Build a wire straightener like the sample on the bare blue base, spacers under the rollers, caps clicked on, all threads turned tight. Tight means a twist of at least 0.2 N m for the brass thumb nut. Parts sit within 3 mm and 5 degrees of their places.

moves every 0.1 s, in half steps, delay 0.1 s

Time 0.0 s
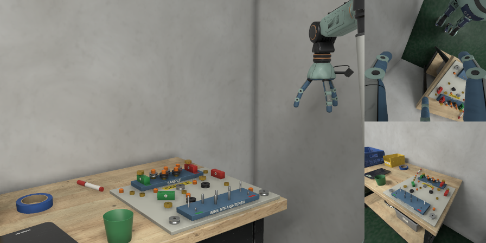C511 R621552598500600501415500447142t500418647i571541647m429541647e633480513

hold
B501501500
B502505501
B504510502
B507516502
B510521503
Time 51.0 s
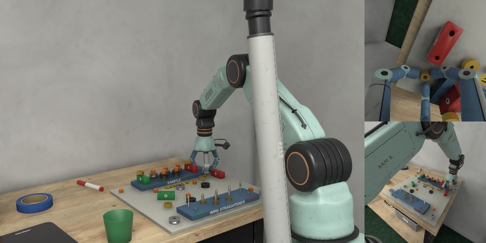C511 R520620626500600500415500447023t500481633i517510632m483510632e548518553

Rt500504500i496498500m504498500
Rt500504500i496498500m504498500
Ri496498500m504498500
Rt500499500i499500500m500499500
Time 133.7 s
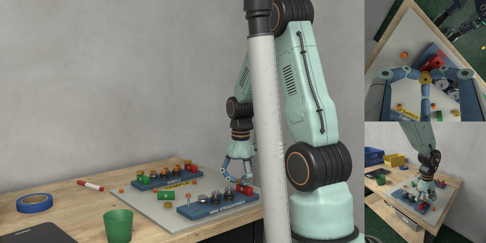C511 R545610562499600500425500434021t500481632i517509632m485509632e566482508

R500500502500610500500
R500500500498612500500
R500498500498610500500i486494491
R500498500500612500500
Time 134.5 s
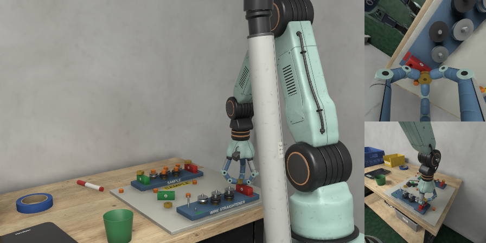C511 R545610562500600500440500580020t500481632i516509632m485509632e566482509

R498498500500610500500
R500500502500610500500
R500500502500612500500
R498498500500612500500
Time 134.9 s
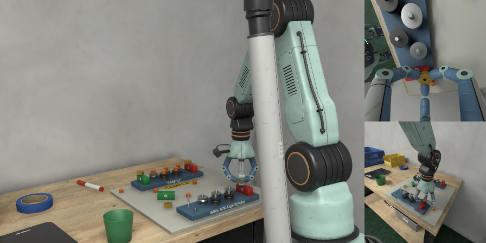C511 R545610562500600500519500598020t500481632i516509632m484508632e566482509

R498498500500610500500
R498500502500610500500
R498500502500610500500
R500498502500610500500
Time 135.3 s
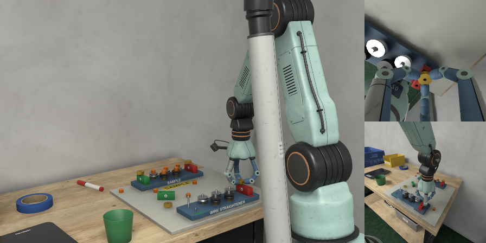C511 R545610562499600500585500552021t500481632i515509632m484508632e566482509

R500498502498610500500
R498500502498610500500
R498500502500610498500
R498498502500608498500
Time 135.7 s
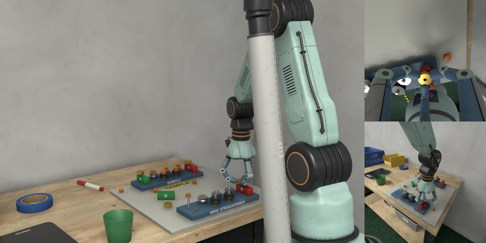C511 R545610562499600499596501473020t500482632i515509632m484509632e566482509

R498498502500590500500
R500500502500568500500i488493492m513493490
R500500502500538500500
hold
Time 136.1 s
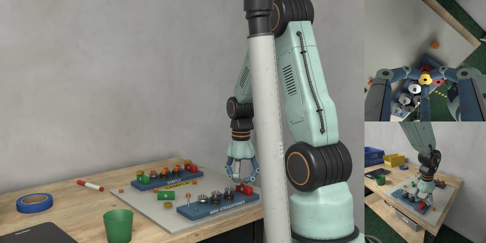C511 R545610562499600500558500419020t500482632i515509632m484509632e566482509

hold
Rt500506496i490495494m510494493
R500498502500496500500t500502499i496498498m504498498
R500498502500490500500t500499500i501500500m499500500
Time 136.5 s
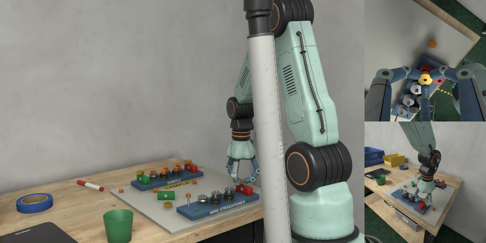C511 R545610562499600500554500416021t500482632i516509632m484509632e566482509

R500500502500484500500t500497500i503501500m498501500
R500500502500466500500t500495500i504502499m497502499
R500500500500444500500
R500500500500420500500t500498500i502501500
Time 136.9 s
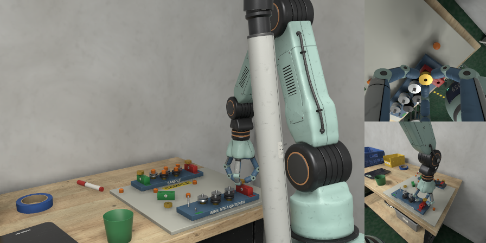C511 R545610562499600500569500428028t500478632i519511632m481511632e566482509

R500500500500400500500
R500498500500392500500
R500498500500390500500m499500500
R500500500500392500500t500499501m499500501
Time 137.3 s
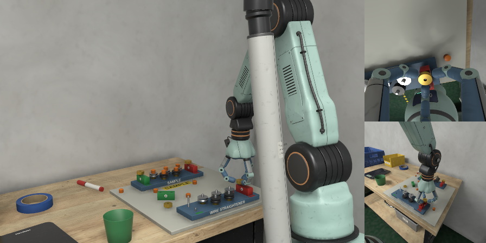C511 R545610562500600500600500493030t500477632i520512632m480512632e566482509

R500500500500392502500
R500500500500392502500
R500500500500390500500
R500500500500390500500
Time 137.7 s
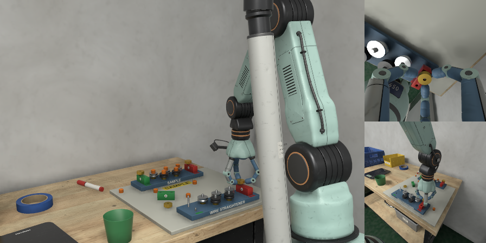C511 R545610562500600500573500568032t500476633i520512632m479512633e566482509

R500500500500392500500
R500500500500390500500
R500500500500392502500
R500500500500390502500
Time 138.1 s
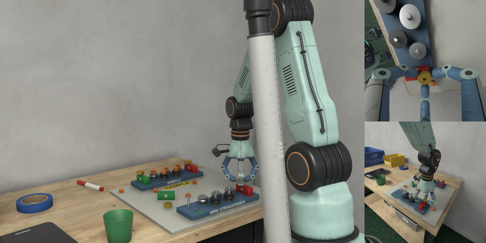C511 R545610562500600500500500600032t500476633i520512632m479512633e566482508

R500500500500390500500
R500500500500392500500
R500500500500390500500
R500500500500390500500
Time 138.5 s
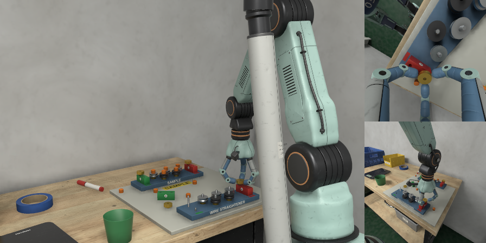C511 R545610562500600500427500569032t500476633i520512632m479512633e566482509

R500500500500390500500
R500500500500392500500
R500500500500390502500
R500500500500390502500
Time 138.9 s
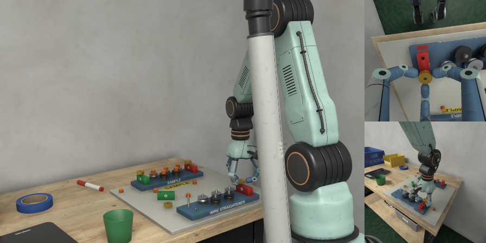C511 R545610562500600500400500493032t500476633i520512632m479512633e566482509

R500500502500392500500
R500500500502390500500
R500500500500390500500
R500500500500392500500
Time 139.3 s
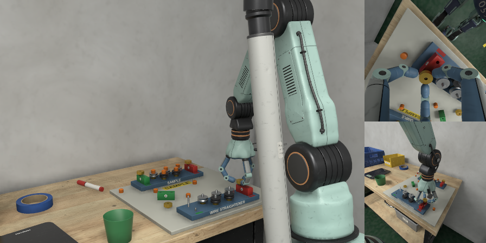C511 R545610562500600500436500423032t500476633i520512632m479512633e566482509

R500500500500394500500
R500500500500410500500
R500500500500432500500t500506500i496498500m504498500
R500500500500464502500
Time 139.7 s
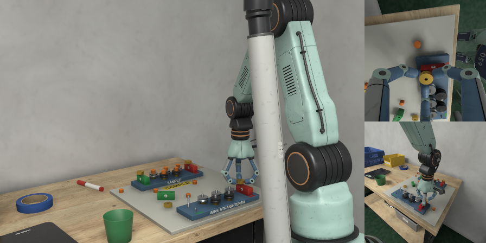C511 R545610562500600500503500400032t500476633i520512632m479512633e566482509

Ri496498500m504498500
R500500500500502500500t500504500i501500500m504498500
R500500500500508500500t500499499i499499499m501499499
R500500500500528500500t500502497i494496496m506497496
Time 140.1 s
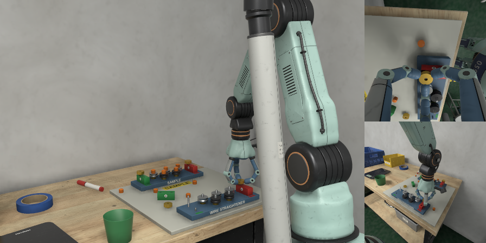C511 R545610562500600500511500401024t500482633i519511633m483510633e566482509

R500500500500552500500t500505495i489494493m509494493
R500500500500580498500
R500500502500600498500i490496495
R500498502500610500500i490496495
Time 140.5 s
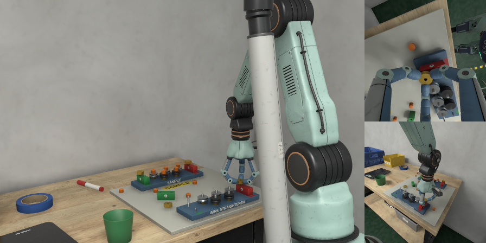C511 R545610562500600500466500406021t500482631i517509632m484509632e566482509

R500498502500612500500t500506497i489495494m510494494
R500500502500610500500t500507496i487494492m511493493
R498500502500612500500t500508496
R498498502500610500500
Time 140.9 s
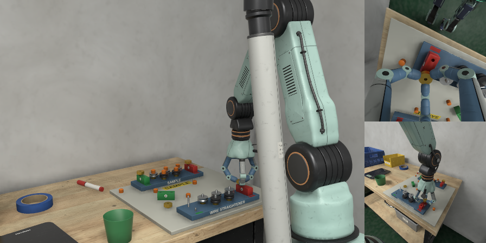C511 R545610562499600500408499461021t500482631i517509632m484509632e566482509

R498498502500610500500
R498500502500608500500m511493492
R498500502500610500500
R498500502498610500500
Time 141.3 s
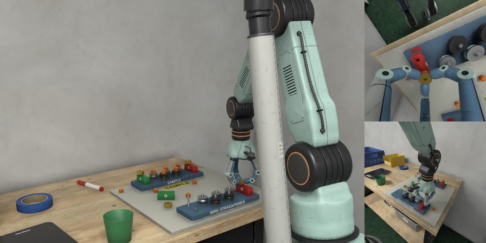C511 R545610562499600500409499542021t500482632i517508632m484508632e566482508

R498500502498610500500
R500500502500610500500
R500500502500612500500
R498500502500610500500
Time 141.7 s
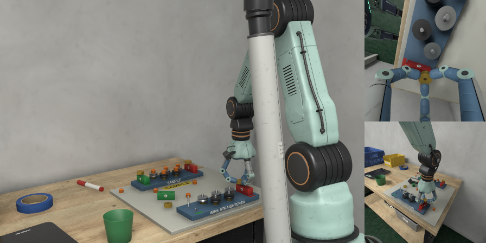C511 R545610562499600500470500595021t500481632i517508632m484508632e566482509

R498500502500610498500
R498500502500610498500
R500500502500610500500
R500500502500610500500
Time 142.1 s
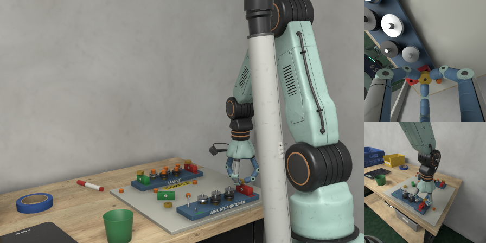C511 R545610562500600500550500586021t500482632i516509632m483508632e566482509

R500500502500610500500
R500500502500610500500
R500500502500610500500
R500500502500610498500
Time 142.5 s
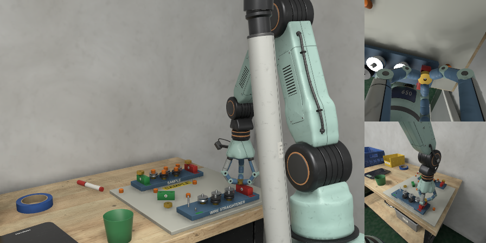C511 R545610562499600500598501522021t500482632i516509632m483508632e566482509

R500500502500610498500
R500500502500612500500
R500500502500606500500
R500500502500590500500
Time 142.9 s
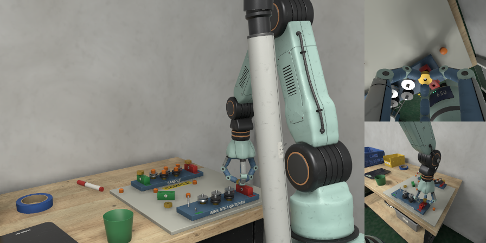C511 R545610562499600500582500443021t500482632i516509632m483509632e566482509

R500500502500568500500
R500498502500538500500
hold
hold
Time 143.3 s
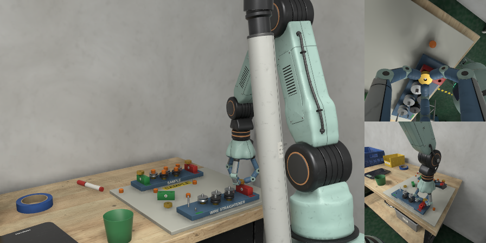C511 R545610562499600500552500415021t500482632i516509632m483509632e566482509

Rt500506497i491495495m509494494
R500500502500496500500t500502499i497498498m503498498
R500500502500490500500t500499500i501500500m499500500
R500500502500484500500t500496500i503502500m498502500
R500500502500466500500t500495500i503502500m497502500
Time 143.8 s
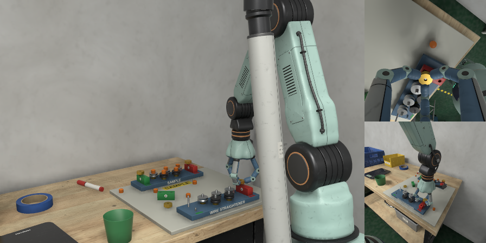C511 R545610562499600500555500416023t500482632i517510632m482509632e566482509

R500500500500444500500
R500500500500420500500
R500498500500402500500
R500498500500392500500i501500500
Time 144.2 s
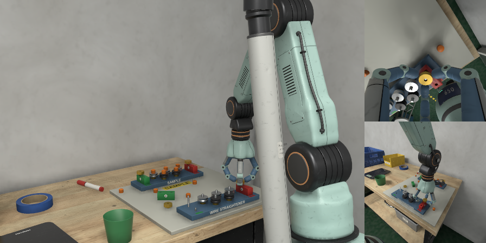C511 R545610562500600500583500444030t500477632i520511632m480511632e566482509

R500500500500390500500
R500500500500390500500
R500500500500388502500m500501500
R500500500500390502500t500499501
